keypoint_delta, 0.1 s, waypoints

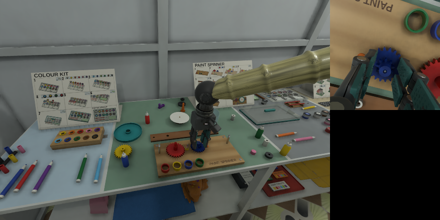R 146 450 447, 0 100 0, -99 0 -17, 36. Base. Camera 1305, 0 54 84, 100 0 0

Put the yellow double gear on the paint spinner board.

R493481500498501501498500500 B501500500
